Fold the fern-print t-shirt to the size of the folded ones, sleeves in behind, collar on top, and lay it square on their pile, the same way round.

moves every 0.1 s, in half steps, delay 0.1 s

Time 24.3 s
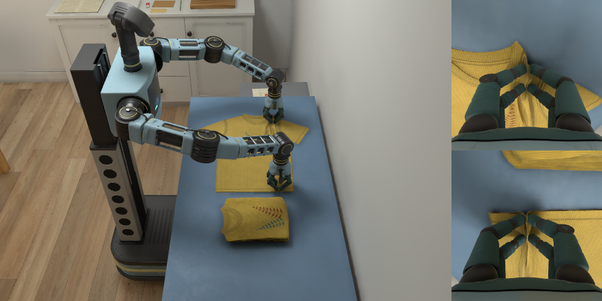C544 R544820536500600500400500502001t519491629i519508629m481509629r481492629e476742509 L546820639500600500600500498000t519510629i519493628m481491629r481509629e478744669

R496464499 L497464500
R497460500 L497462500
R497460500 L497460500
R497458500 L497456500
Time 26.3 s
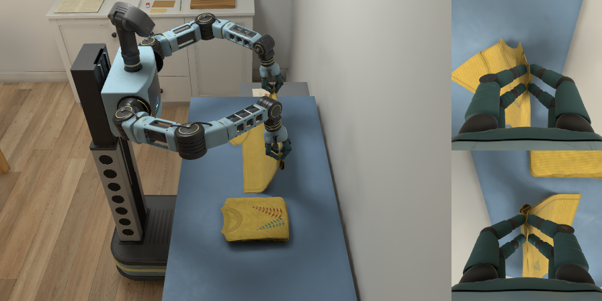C544 R543776535523597499403523502000t519491629i519508629m481509629r481492629e467721492 L545776639523597500597477499000t519510629i519494628m481492629r481509629e471725686

R492434501500500487500e485472490 L492434501499500486500
R492436501500500487500m500467477e484470492 L492434501500500487500
R492436501500500487500e484474492 L492436501500500487500
R493438499500500487500 L492438501500500487500
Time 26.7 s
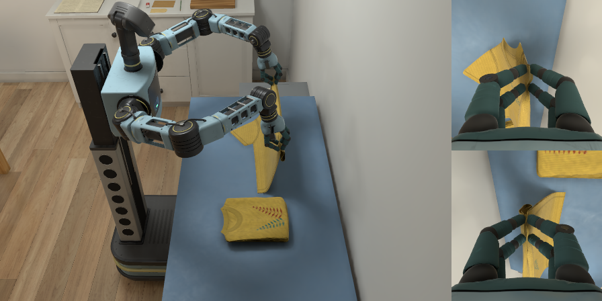C544 R542765536531595499405531502000t519491629i519508629m481509629r481491629e464716490 L544765639531595500595469499000t519510629i519494628m481492629r481509629e468721688

R493438499500500487500 L491438498500500487500e486474507
R492438501500500487500r500533477 L491438498500500487500
R490440499500500487500 L490440499500500487500
R490440499499500486500 L492442501500500487500
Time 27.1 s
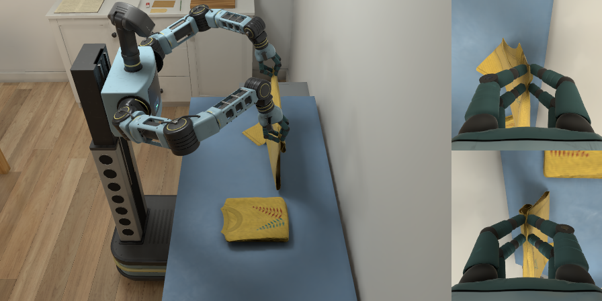C544 R541755536538592499408538502000t519491629i519507629m481508629r481491629e461712488 L543754639538592500592462499000t519510629i519494628m481492629r481509630e466717690

R492444501500498487500 L492444501500502487500
R492444501500500487500i500469478 L492446501500502487500
R492448501499500489500 L492446501500500487500
R490450499499500489500 L492448501499500489500
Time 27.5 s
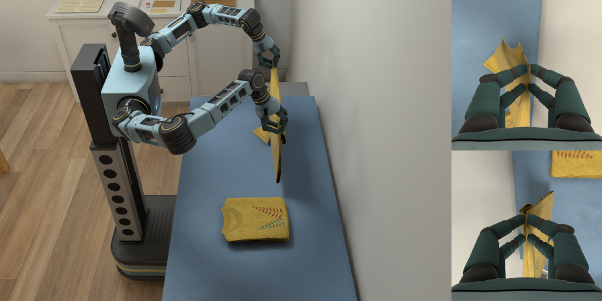C544 R540745536545589499411545501000t519491629i519507629m481508629r481491629e458710486 L542745639545589499589455498000t519510629i519494628m481492629r481509630e464714691

R493452499501500490500 L492450501499500489500
R493454499501500490500 L493454499501500490500
R493456499501500490500 L493458499501500490500
R492460501499500492500 L493460499499500492500
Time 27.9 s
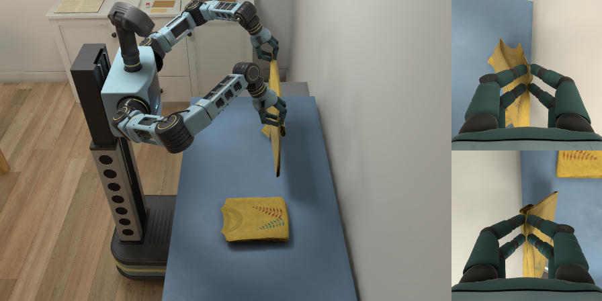C544 R539736536551586499414551501000t519491629i519507629m481508629r481491629e456707486 L541736639551586499586449498000t519510629i519494628m481492629r481509630e462712692

R492464501499500492500 L492464501499500492500
R492466501499500492500 L492466501501500493500
R493470499 L493470499501500493500
R494474498500500494500 L494474498
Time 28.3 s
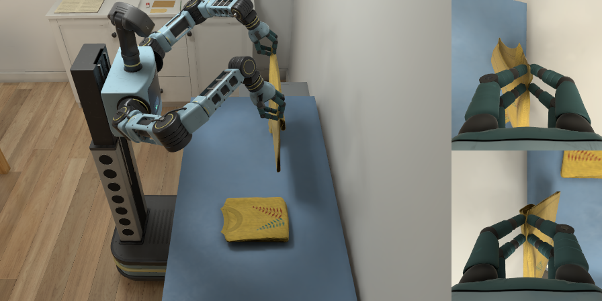C544 R538730536555583499417555501000t519491629i519507629m481508629r481491629e455706485 L540730639555583499583445498000t519510629i519494628m481492629r481510630e461710692

R496482499 L496482499500500497500
L497490500500500497500
hold
hold
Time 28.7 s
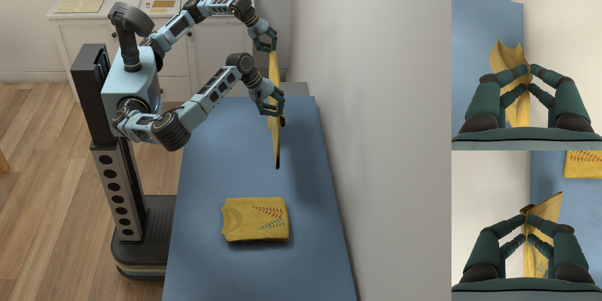C544 R538726536557582499418557501000t519491629i519507629m481508629r481491629e454705485 L540726639557582499582443498000t519510629i519494628m481492629r481510630e460709692

hold
hold
hold
hold
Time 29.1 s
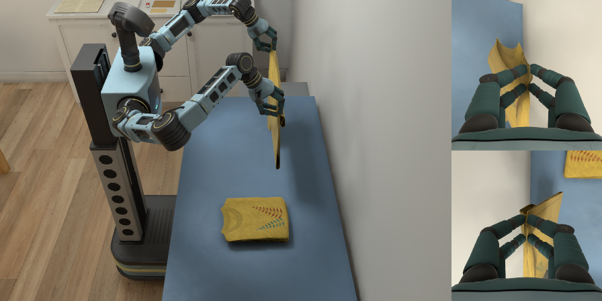C544 R538726536557582499418557501000t519491629i519507629m481508629r481491629e454705485 L540726639557582499582443498000t519510629i519494627m481492629r481510630e460709692

hold
hold
R490500499 L490500499
R483502499500500503500 L482502500500500503500
R474502499 L473504501
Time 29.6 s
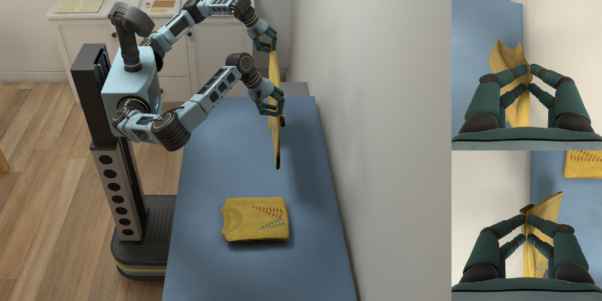C544 R537726536557582499418557501000t519491629i519507629m481508629r481491629e454705485 L540726639557582499582443498000t519510629i519494627m481492629r481510630e460709692

R470504501500500506500 L469504500500500506500
R467506501500500506500e489498491 L467506501500500506500
R466510500499500507500e489498491 L466508500499500507500
R463512500499500507500e488498490 L463510500499500507500
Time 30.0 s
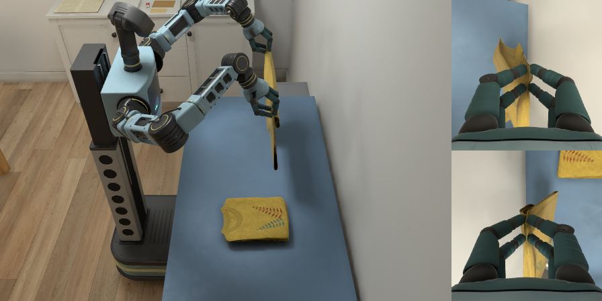C544 R533727536555584499416555501000t519491629i519507629m481508629r481491629e453705484 L535727639555584499584445498000t519510629i519494628m481492629r481510630e459710694

R462512499499500507500 L462512499501500508500
R460514501501500508500 L460514501501500508500
R459516499501500511500 L460518501499500510500
R459520499501500511500 L457522501501500511500
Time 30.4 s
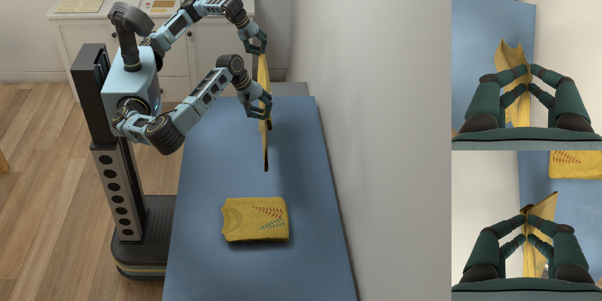C544 R526730536551586499414551501000t519491629i519507629m481508629r481491629e450705481 L528730639551586499586449498000t519510629i519494628m481492629r481510630e457710696

R459524499500500513500 L459524502500500513500
R459528499500500513500 L459528499500500513500
R457532501498500514500 L459532499501500514500
R457534501500500516500 L457534501501500514500e491504508
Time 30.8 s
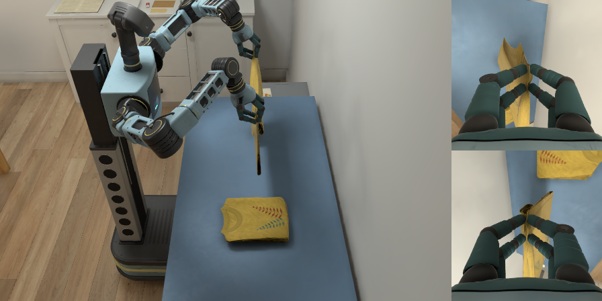C544 R519735536545589499411545501000t519491629i519507629m481508629r481491629e449707479 L521735639545589499589455499000t519510629i519494628m481492629r481509630e455712698

R457536501500500516500 L457536501500500516500
R457538501500500516500 L457536501500500516500
R456538500500500516500 L457538501500500516500
R456538500500500516500 L456538500500500516500
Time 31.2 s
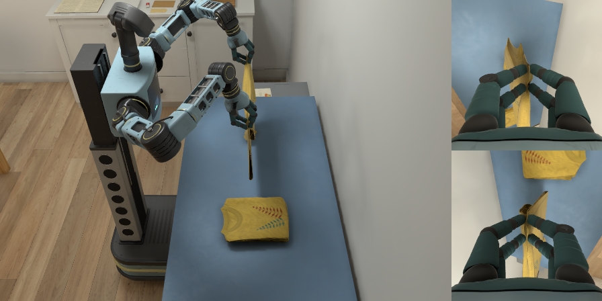C544 R512741536536593499407537501000t519491629i519507629m481508629r481491629e448709478 L514741640537593500593463498000t519510629i519494628m481492629r481509630e453713700

R456538500500500516500 L455538501500500516500t500478488
R456538500500500516500 L455538501500500516500
R456538500500500516500 L457538501500500516500
R456538500500500516500 L457538501500500516500
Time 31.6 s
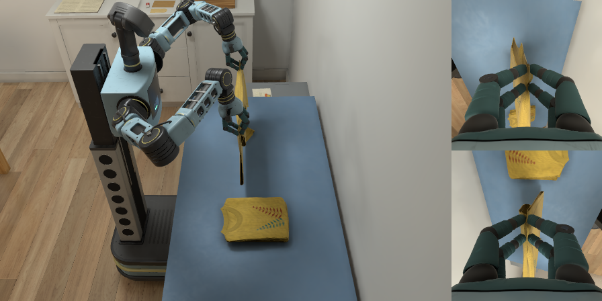C544 R505748536528596499404528501000t519491629i519507629m481509629r481491629e446711476 L506748640528596500596472498000t519510629i519494628m481492629r481509630e452715702

R459538499501500514500e492510491 L457538501500500516500
R459538499501500514500e491506492 L457538501500500516500
R457536501500500516500 L457536501501500514500
R459536499500500516500 L459536499501500514500
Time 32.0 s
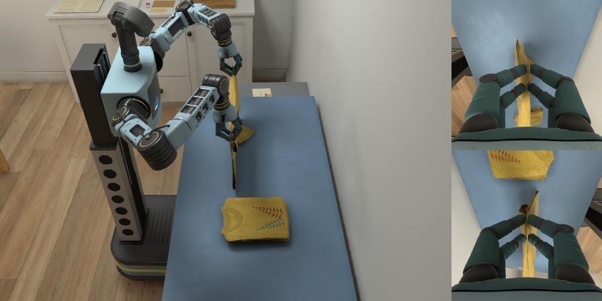C544 R497755536520598500402520501000t518491629i519507629m481509629r481491629e445713474 L499755640520598500598480499000t519510629i519494628m481492629r481509630e451718704

R460536501500500516500 L460536501500500516500
R462536499501500514500 L463536500500500516500
R463534500501500514500m500467476 L463534500500500516500
R463532500500500513500 L463532500500500513500m500533476
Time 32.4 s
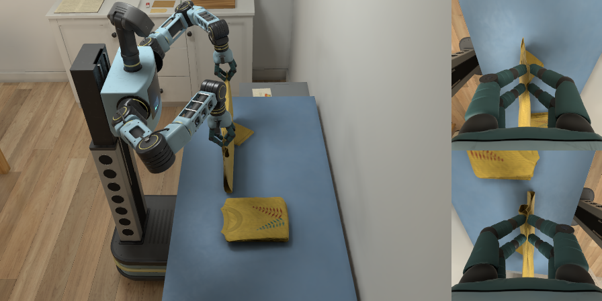C544 R491761536512599500401512501000t518491629i519507629m481509630r481492629e444715473 L493761640512599500599488499000t519510629i519494628m481492629r481509630e449720705

R464530499500500513500 L463530500500500513500
R466530500500500513500 L466530500500500513500
R469528500500500513500 L467528501500500513500
R470526501500500513500 L470526501501500511500
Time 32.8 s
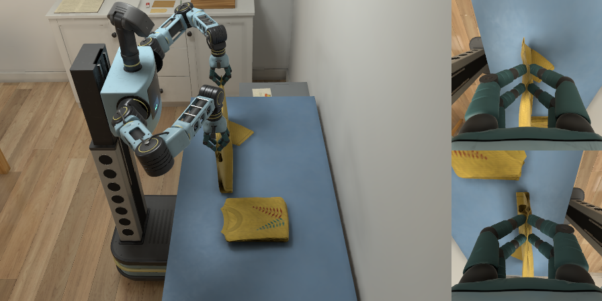C544 R485767536504600500400504502000t518491629i519507629m481509630r481492629e443717471 L487767640503600500600497499000t519510629i519494628m481491629r481509629e448722706

R472524500501500511500 L473524501501500511500
R474522499499500510500 L474522499499500510500
R477522499499500510500 L477520499499500510500
R480518499501500508500 L479518500501500508500
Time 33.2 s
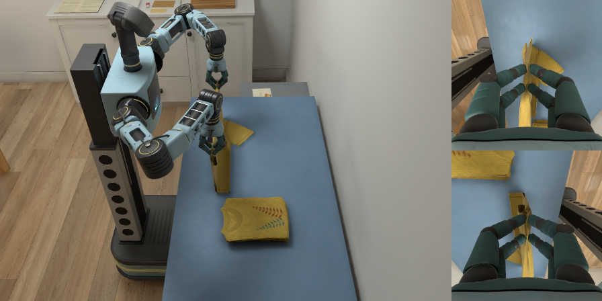C544 R480772536497600500400497502000t518491629i519507629m481509630r481492629e442719471 L482772640497600500600503499000t519510629i519493628m481491630r481509629e448724707

R482516500499500507500 L482516500
L487510500500502506500
R493504499500500503500
hold
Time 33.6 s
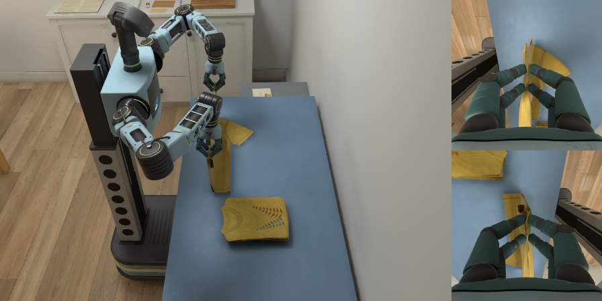C544 R477774536493600499400493502000t518491629i519507629m481509630r481492629e443720471 L479774640493600500600507498000t519510629i519493628m481491630r481509629e448725707

L499500502500500500500
hold
hold
L497498500
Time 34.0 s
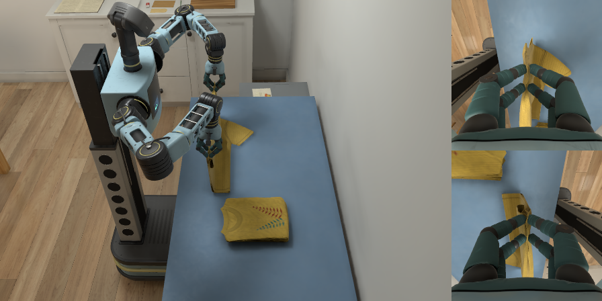C544 R477774536493600500400493502000t518491629i519507629m481509630r481492629e442720471 L479774640492600500600508498000t519510629i519493628m481491630r481509629e448725707

hold
hold
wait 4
R500504500 L503504500e503492497
R504510501 L506510500
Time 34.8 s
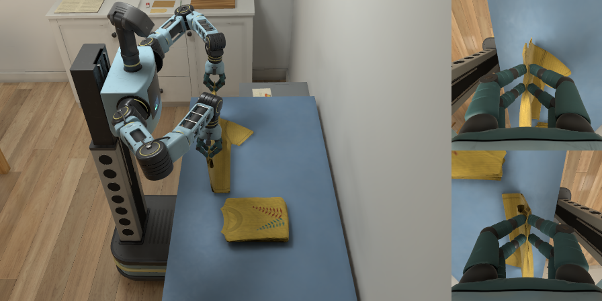C544 R477774536493600500400493502000t518491629i519507629m481509630r481492629e442720471 L479774640493600500600507498000t519510629i519493628m481491630r481509629e448725707

R508514499 L508514499
R511516499499500502500 L510516501
R513518500500500503500 L513518500500500503500
R516520500 L516520500
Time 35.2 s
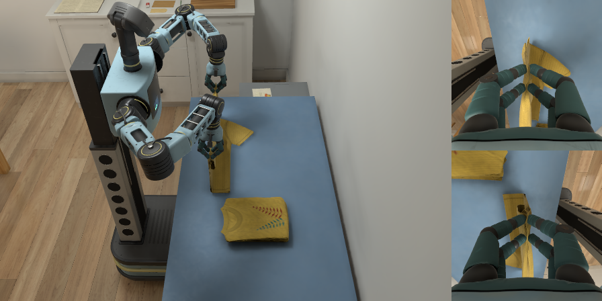C544 R479776536492600500400492502000t518491629i519507629m481509630r481492629e443721471 L481776640492600500600508498000t519510629i519493628m481491630r481509629e448724707

R518520500500500503500 L520520501500500503500
R523520498500500503500 L521520500500500503500
R526520501499500504500 L526520501499500504500
R528520500500500506500 L527520499500500506500
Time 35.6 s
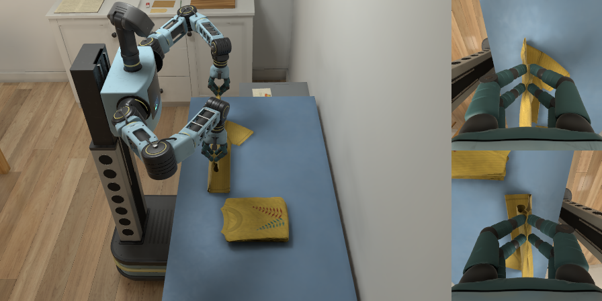C544 R482780536490600500401490502000t518491629i519507629m481509630r481492629e446722472 L484780640490600501600510498000t519510629i519493628m481491630r481509629e451725706

R530520499500500506500 L530520499500500506500
R530522499500500506500 L531520500500500506500
R531524500499500504500e524498518 L531524500500500506500
R531524500499500504500 L531524500500500506500
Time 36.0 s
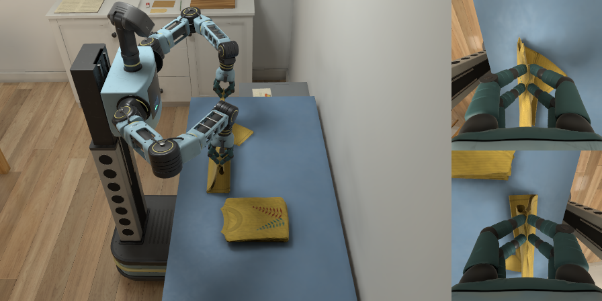C544 R488784536486599500401486502000t518491629i519507629m481509630r481492629e450722475 L490784640486599501599514498000t519510629i519493628m481491630r481508629e454726703

R533526499500500506500 L531526500499500504500
R533526499500500506500 L531528500499500504500
R533528499500500506500 L534528500500500506500
R534528500500500506500 L534530500500500506500
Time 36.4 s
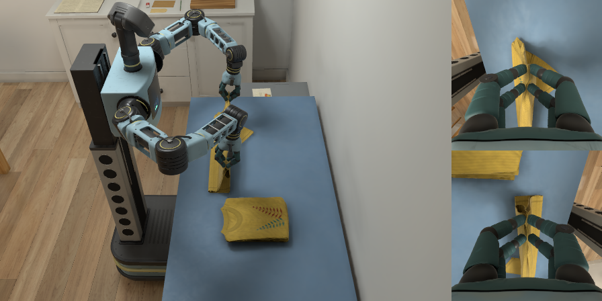C544 R494789536482598500402482502000t518491629i519507629m481509630r481492629e454723478 L495788640483598501598517498000t519510629i519493628m481491630r481508629e458728700

R534530500500500506500 L534530500500500506500
R534530500499500507500 L533530499499500507500
R531530500499500507500 L531530500499500507500
R531530500499500507500 L533530501499500507500
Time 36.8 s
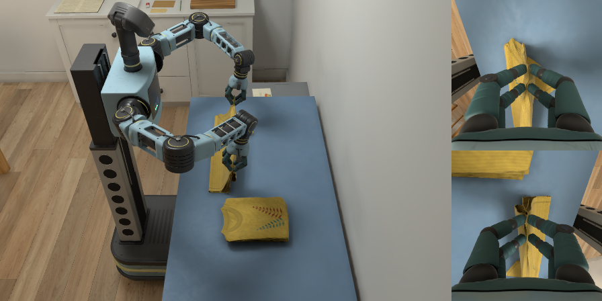C544 R500794536478598500402478501000t518491629i519507629m481509630r481492629e459725482 L502794640478598501598522498000t519510629i519493628m481491630r481508629e463730696

R531532500499500507500 L531530500499500507500
R531532500499500507500 L533530499502500507500
R533532499499500507500 L531530500502500507500
R530530499500500506500 L531530500500500506500
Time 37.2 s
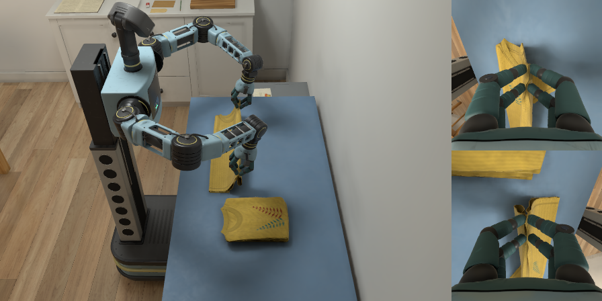C544 R506799536473596500404473501000t518491629i519507629m481509630r481492629e464728487 L508799640473596501596527498000t519510629i519493628m481491630r481508629e467733691

R530530499500500506500 L528530500499500507500
R528530500500500506500 L528530500500500506500
R528530500500500506500 L527530499500500506500
R527528499500500506500 L527530499500500506500
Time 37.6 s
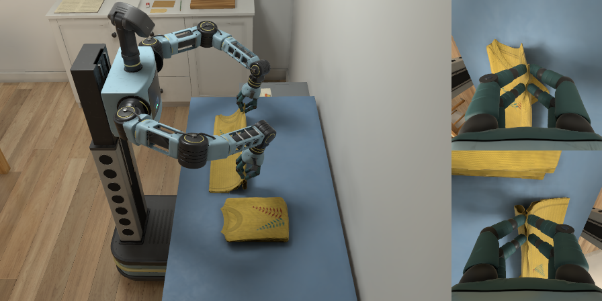C544 R511804536469595500405469501000t518492629i519507629m481509630r481492629e468731492 L512804640469595501595531498000t519509629i519493628m481491630r481508629e471736686

R524528499500500506500 L526528501500500506500
R523526498500500506500 L523528501500500506500
R521526500499500504500 L521526500
R518526500499500504500 L518526500499500504500
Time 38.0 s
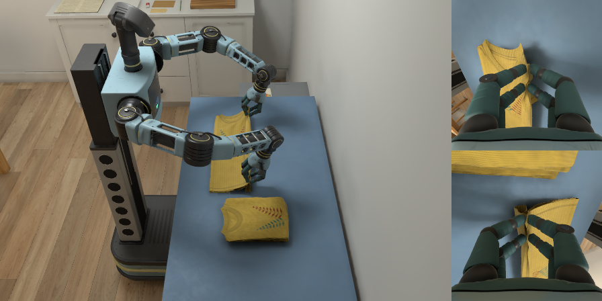C544 R516810536465594500406465501000t518492629i519507629m481509630r481492629e472735498 L518810640465594501593535498000t519509629i519493628m481491630r481508629e475739679

R516526500499500504500 L517524499499500504500
R516524500499500504500 L516522500500500506500
R513520500499500504500 L513522500
R511518499500500503500 L510520501500500503500
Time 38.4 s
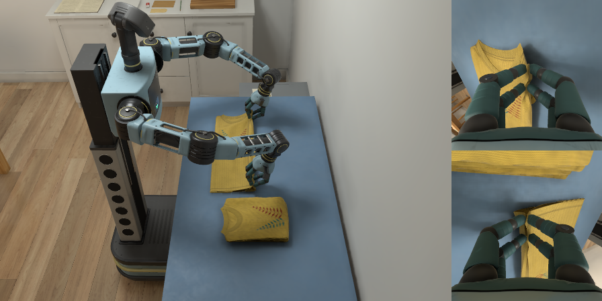C544 R519815536462592500408462501000t518492629i519507629m481509630r481492629e475739504 L521815640461592501592539498000t519509629i519493628m481491630r481508629e477742673

R508518499500500503500 L507518501500500503500
R506516500500500503500 L506514500500500503500
L504508498
R500504500
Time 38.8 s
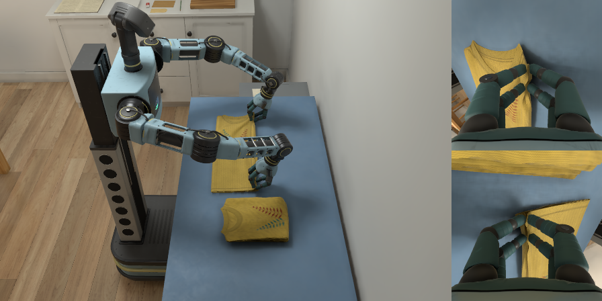C544 R522818536459591500409459501000t518492629i519507629m481509630r481492629e476742509 L523818640459591501591541498000t519509629i519493628m481491630r481508629e478745669

hold
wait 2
R498498499t500519489i500471481m500469479r500529480 Lt500481489i500528481m500531479r500470480
Rt500510496i500484492m500481490r500517491 L499498502t500490496i500516492m500519490r500483491
R500498500t500497501i500502500m500500499r500498500 L500498500t500503501i500497501m500500499r500502500
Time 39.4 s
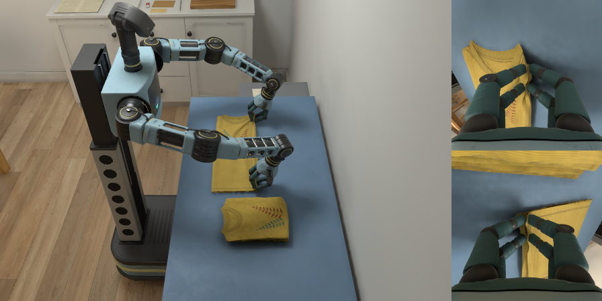C544 R522819536459591500409459501000t518491629i519507629m481509630r481492629e476743510 L524819640459591501591541498000t519509629i519493628m481491630r481508629e479745668

R500498500t500492502i500509502m500507501r500491502 L500498500t500507502i500491502m500493501r500508502
R500496500t500489502i500513502m500511501r500487502 L500496500t500511502i500487502m500489501r500512502
Rm500511501r500488502 Li500489502m500489501r500512502
R500494500t500494501i500508501r500492501 L500494500t500506501i500492501r500508501
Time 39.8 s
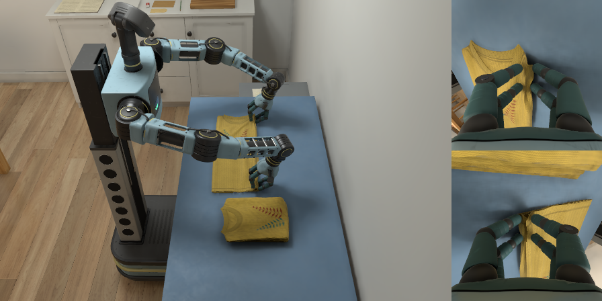C544 R523818536459591500409459501017t518483631i519516630m481517631r481483631e476743511 L524818640459591501591541498018t519518631i519484630m481484631r481516631e479745667

R501494498t500497500r500497500 L502494501r500504500
R503492500t500496500i500504500m500504500r500497500 L503494500t500503500i500496500m500496500r500503500
R503492500 L503494500
R503492500t500495500i500505500m500504500r500495500 L503492500t500504500i500495500m500495500r500504500
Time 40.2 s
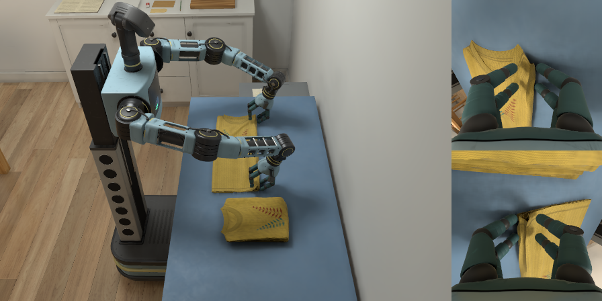C544 R523818536459591500409459501029t518477631i519523631m481523631r481478631e477743511 L525818640459591501591541498029t519523631i519477631m481477631r481523631e479745666

R504490501m500503500 L506488500
R506484500t500495500i500505500m500505500r500495500 L506482500t500505500i500495500m500495500r500505500
R507476501500500497500 L506476500500500497500
R506468500501500493500t500496500i500504500m500505500r500496500 L507468501501500493500t500505500i500496500m500496500r500505500
